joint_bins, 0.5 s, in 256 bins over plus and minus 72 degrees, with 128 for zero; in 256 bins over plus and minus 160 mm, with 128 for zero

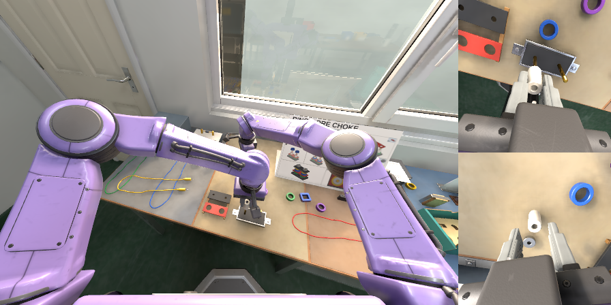R joints 103 8 54 59 97 82 -81, 613 -74 828, 0 0 -100, -99 -14 0, 39. L joints 120 3 64 104 -43 -73 100, 371 -63 871, 0 0 -100, -13 -99 0, 21. Torso joints 676. Base. Head 0 47. Camera 130 0 1391, 68 0 -73, 0 -100 0

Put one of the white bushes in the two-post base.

128 128 128 128 128 128 128 106 126 127 127 128 125 130 128 44 128 128 128 128 128 128
